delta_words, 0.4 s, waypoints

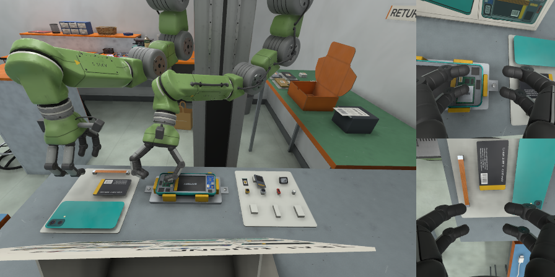R -321 358 387, 0 100 0, 0 0 -100, 52, tips 18 -34 133, 18 34 133, -18 34 133, -18 -34 133. L -129 389 366, -12 79 -61, -99 -16 -2, 44, tips 18 30 131, 18 -30 131, -18 -34 136, -18 30 131. Base. Camera 440, 2 57 82, 100 -3 0

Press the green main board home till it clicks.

R right 1 up 1 open 1t500500501i500501500m500501500r500499500 L right 47 up 8 near 2 tipnear 1 tipright 1 close 27t500486500i500514500m500510495r500486500 B500500500
